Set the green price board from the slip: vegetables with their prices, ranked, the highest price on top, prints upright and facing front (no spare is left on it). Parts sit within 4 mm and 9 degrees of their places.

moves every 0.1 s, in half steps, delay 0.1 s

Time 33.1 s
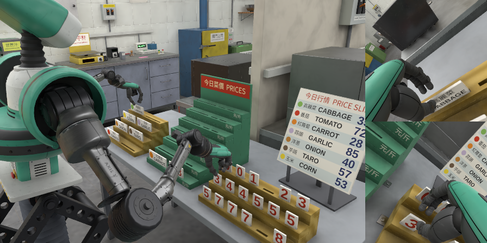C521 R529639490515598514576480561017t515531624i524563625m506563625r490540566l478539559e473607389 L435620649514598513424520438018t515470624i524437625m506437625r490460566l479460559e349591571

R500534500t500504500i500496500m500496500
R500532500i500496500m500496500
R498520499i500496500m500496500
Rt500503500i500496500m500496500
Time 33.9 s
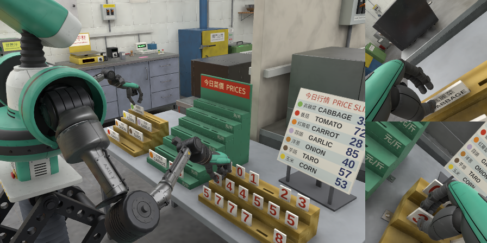C521 R528645491514598513577480561004t515536624i524555626m506554626r490540566l478539559e471609390 L435620649514598513424520438018t515470624i524437625m506437625r490460566l479460559e349591571

R500480500t501505499i499499499m500499499
R498462503t501510496i499498498m500497497r500500497l501500498
R484454523501500498500t501513496i499497498m500496497
R468458546502500497500t501511496i499496498r500500497l501500497
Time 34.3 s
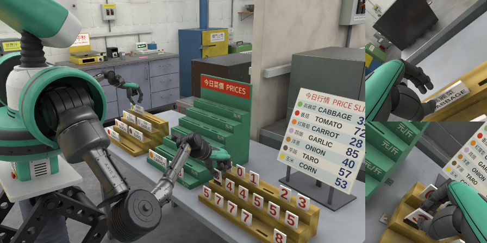C521 R528640491515598513577480560002t515537624i524554625m507554625r490540564l479539558e472608390 L435620649514598513424520438018t515470624i524437625m506437625r490460566l479460559e349591571

R451472571502500497500t501510497i499494498m499495498r500500497
R440486588502498497500r500500497l500500498e499534573
R434494598r500500497l500500498e495534585
R434496598500500500500e492530593
